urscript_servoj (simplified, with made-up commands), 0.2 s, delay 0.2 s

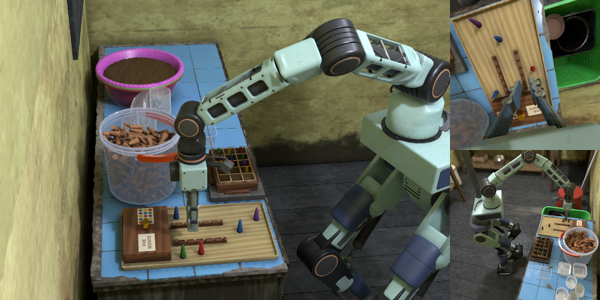R joints -14 60 -39 83 43 54 -16, 592 -110 88, -1 0 -100, 37 93 -1, 20. Torso joints 264. Base. Camera 1174 1014 1109, -43 -72 -54, -87 49 3
servoj([-0.2387, 1.0413, -0.6893, 1.4476, 0.7441, 0.9383, -0.2874])
rq_move(218)
set_torso([0.264])
set_base([0.000, 0.000, 0.0000])

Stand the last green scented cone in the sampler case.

servoj([-0.2421, 1.1234, -0.6794, 1.2804, 0.7431, 0.9950, -0.1860])
